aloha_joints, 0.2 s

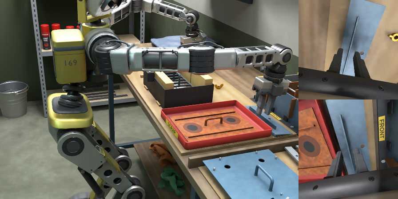R joints 97 36 -104 43 -78 95 -85, 564 -374 52, -12 0 -99, 99 1 -12, 26. L joints 110 35 -119 78 -74 72 -52, 555 224 53, 12 0 -99, -99 0 -12, 26. Torso joints 335. Base. Camera -150 -1295 601, 27 86 -43, 96 -29 2
[1.918, 0.608, -2.074, 1.360, -1.299, 1.256, -0.906, 0.23, 1.701, 0.632, -1.818, 0.747, -1.363, 1.650, -1.487, 0.23, 0.335, 0.000, 0.000, 0.000]

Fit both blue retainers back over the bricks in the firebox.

[1.888, 0.609, -2.081, 1.365, -1.319, 1.223, -0.896, 0.23, 1.672, 0.637, -1.817, 0.756, -1.367, 1.618, -1.483, 0.23, 0.335, 0.000, 0.000, 0.000]
